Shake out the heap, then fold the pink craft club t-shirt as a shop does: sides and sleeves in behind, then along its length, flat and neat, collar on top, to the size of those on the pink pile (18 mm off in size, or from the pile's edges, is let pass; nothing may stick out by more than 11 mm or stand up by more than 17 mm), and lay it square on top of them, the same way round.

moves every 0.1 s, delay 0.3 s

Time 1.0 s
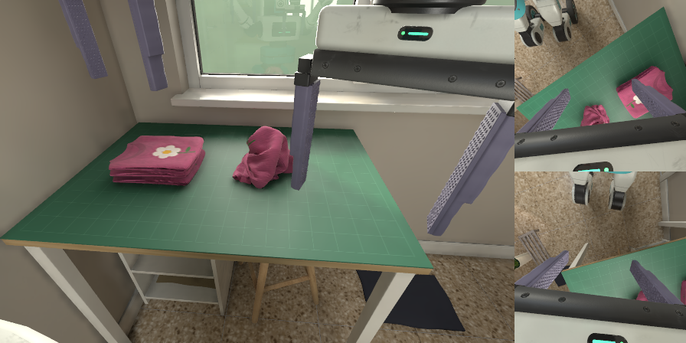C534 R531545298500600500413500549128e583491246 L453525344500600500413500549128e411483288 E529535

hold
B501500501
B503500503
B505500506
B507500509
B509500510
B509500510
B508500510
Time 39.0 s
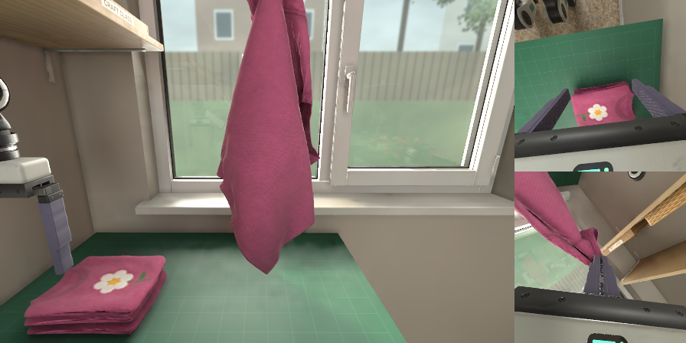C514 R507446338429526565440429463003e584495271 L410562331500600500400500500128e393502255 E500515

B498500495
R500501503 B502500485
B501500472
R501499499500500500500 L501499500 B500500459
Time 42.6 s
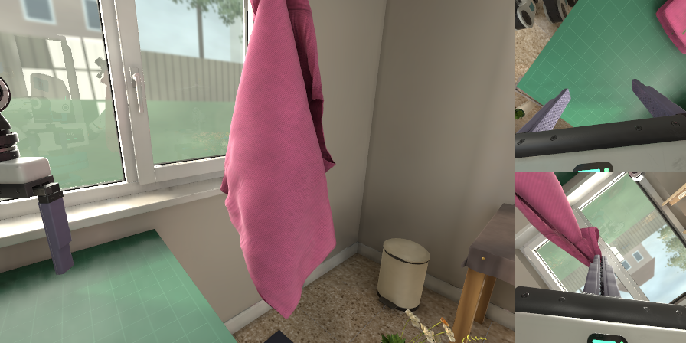C514 R507446338429527565440429463003e584494273 L410562331500600500400500500128e393502258 E500515

hold
hold
hold
hold
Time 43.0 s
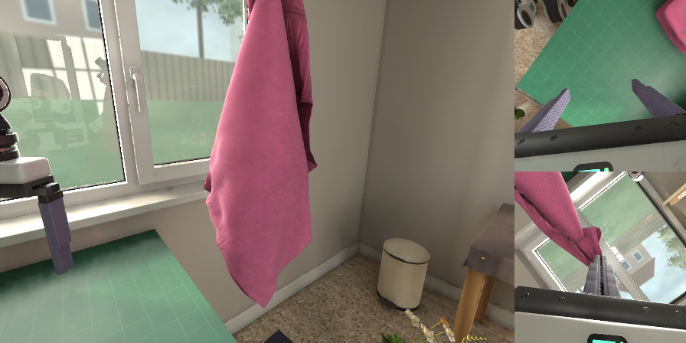C514 R507446338429527565440429464003e584494273 L410562331500600500400500500128e393502258 E500515

hold
hold
hold
hold
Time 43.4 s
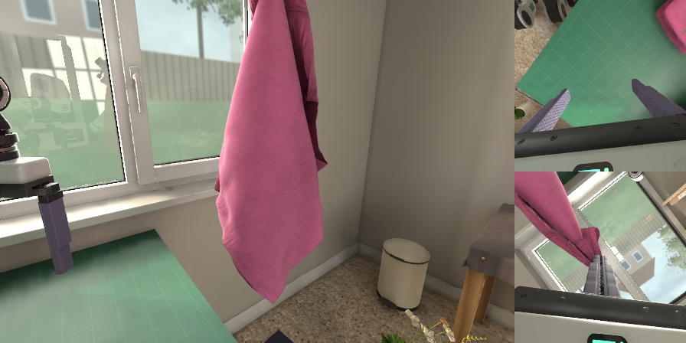C514 R507446338429527565440429464003e584494273 L410562331500600500400500500128e393502258 E500515

hold
hold
hold
hold
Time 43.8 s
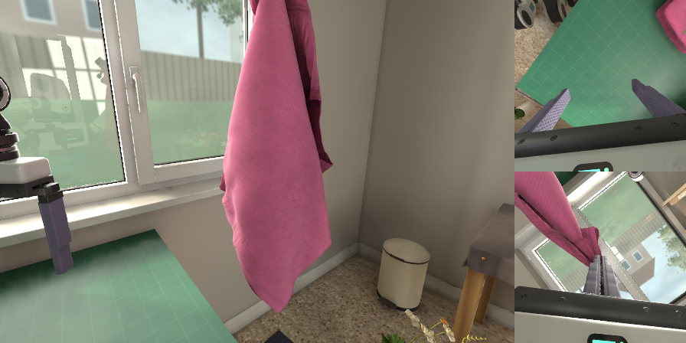C514 R507446338429527565440429464003e584494273 L410562331500600500400500500128e393502258 E500515

hold
hold
hold
hold
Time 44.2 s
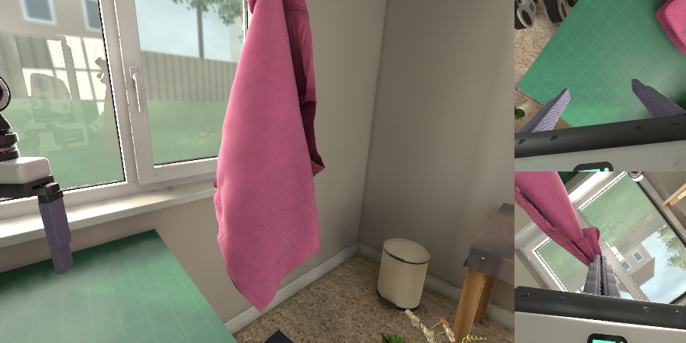C514 R507446338429527565440429463003e584494273 L410562331500600500400500500128e393502258 E500515

hold
hold
hold
hold
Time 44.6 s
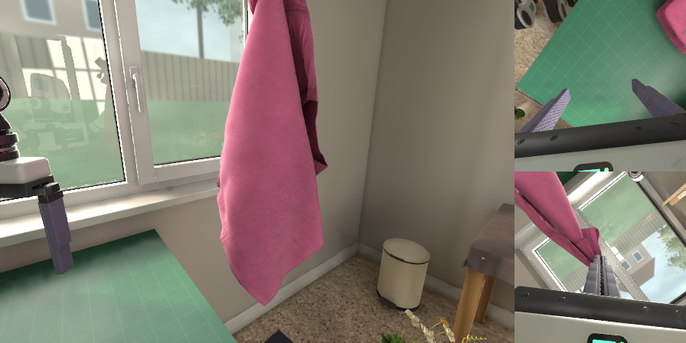C514 R507446338429527565440429464003e584494273 L410562331500600500400500500128e393502258 E500515

hold
hold
hold
hold
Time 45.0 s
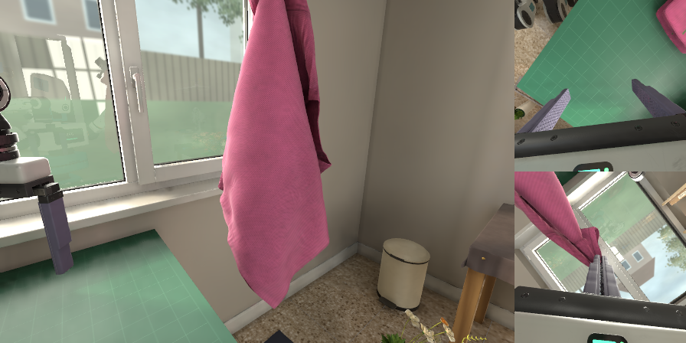C514 R507446338429527565440429463003e584494273 L410562331500600500400500500128e393502258 E500515

hold
L501500500500499499500
L504501501501497498500
L509502503502493496500
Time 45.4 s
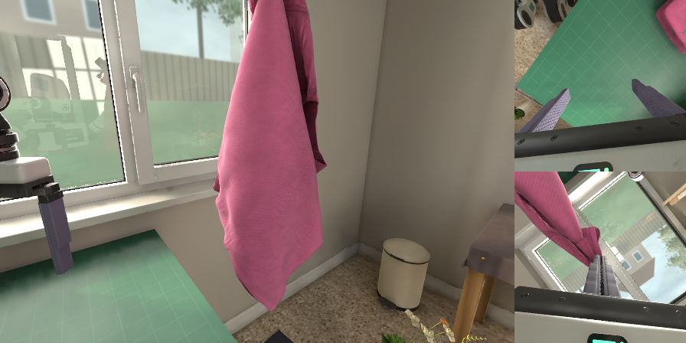C514 R507446338429527565440429463003e584494273 L410562331500600500400500500128e393502258 E500515

L515502505502489493500
L521502507502486489500
L526502507502482486500e491509499
L530500508501478484500e489511498
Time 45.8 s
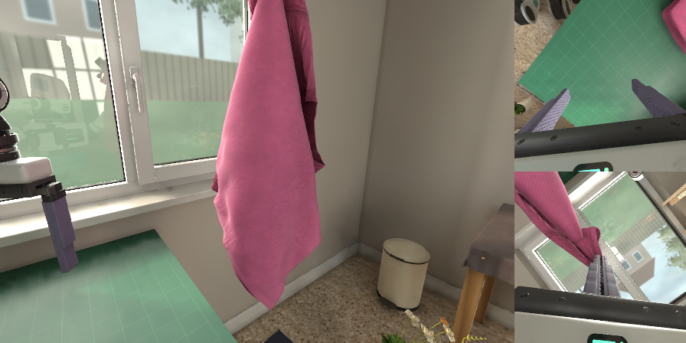C514 R507446338429527565440429463003e584494273 L412563332504600502400505492128e393503257 E500515

L533497509500475481500e490511497
L536493509498472479500e490511496
L537488509495470477500e489512496
L536484509493470475500e489511496
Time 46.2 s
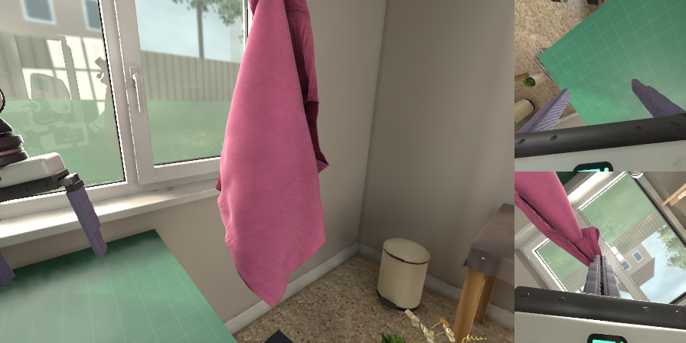C514 R507446338429527565440429463003e584495273 L424563335524597508410526464128e389507257 E500515

L534481508490470473500e488512495
L532477508488470472500e488513494
L528474507486472472500e489513494
L524472506484474473500e490513495
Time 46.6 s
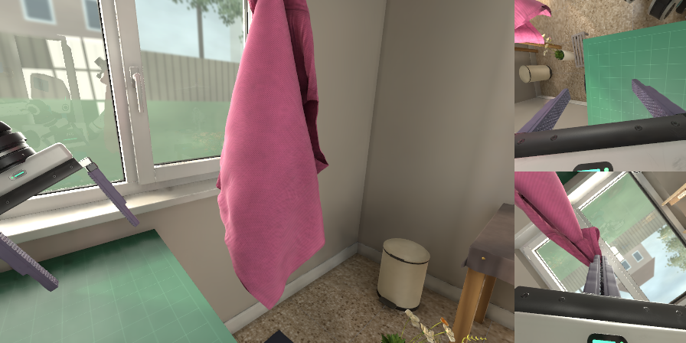C514 R507446338429527565440429463003e584494273 L440558339551584518448547428128e384511255 E500515

L520472506483477474500e491512495
L515472505483480475500e492511495
L512475504484483477500e493510495
L508478503486486481500e494508495
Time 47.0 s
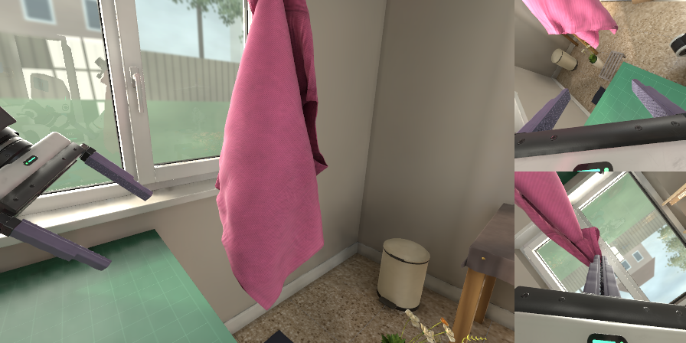C514 R507446338429527565440429464003e584494273 L451548342570566526495541409128e381515253 E500515

L506481502488489484500e495507496
L504485502491492488500
L502491502494495492500
L500495501498498496500
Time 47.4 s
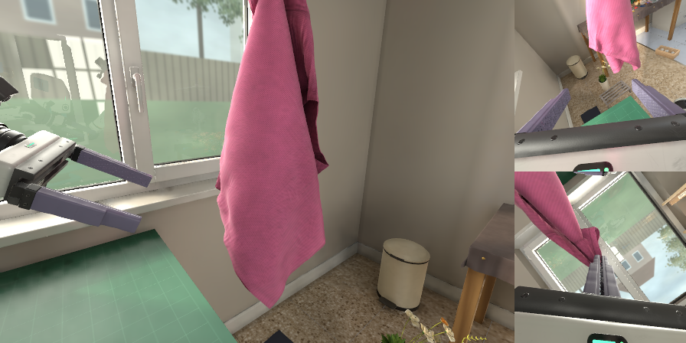C514 R507446338429527565440429464003e584494273 L456536344582546534533511406128e378520251 E500515

hold
hold
L500500500500500500500
hold
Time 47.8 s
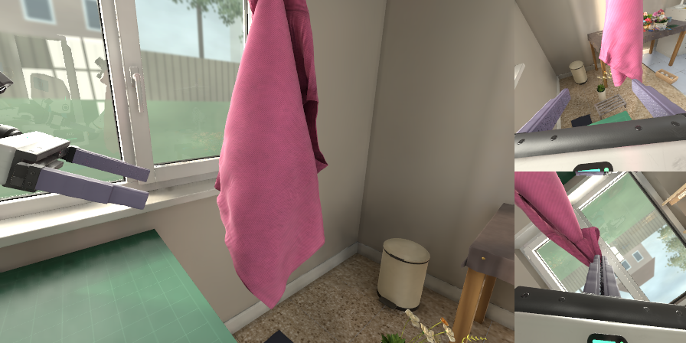C514 R507446338429527565440429463003e584494273 L457532344584540536539500408128e377520250 E500515

L500500499
L500500498501500501500
L500499495502500502500
L501499490504499503500e497496488
L501499486505499504500e496493483
L500499484506499504500e495494480
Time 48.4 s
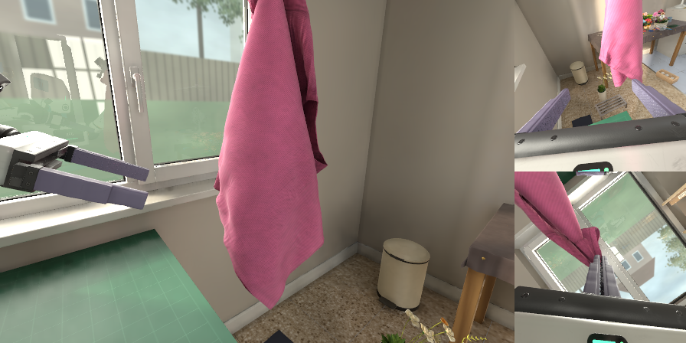C514 R507446338429527565440429463003e584494273 L457532344584540536539501408128e377520250 E500515

L500500483506499504500e495496478
L502501481507499504500e495498478
L503500481507500503500e495499479
L503501483505500502500e496500482
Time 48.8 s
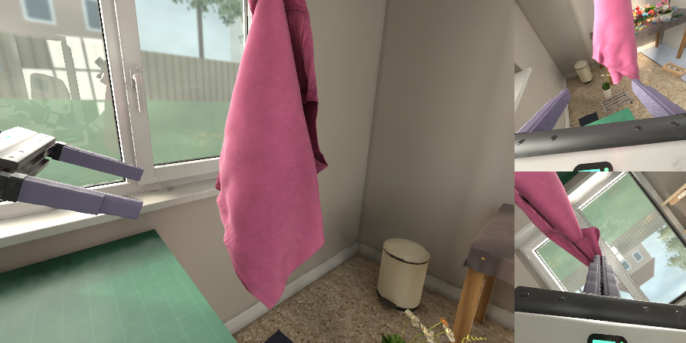C514 R507446338429527565440429464003e584494273 L457532337581542542541512409128e375518240 E500515

L503502486504500502500e497501485
L503501489503500501500e498501489
L502500493502501501500
hold
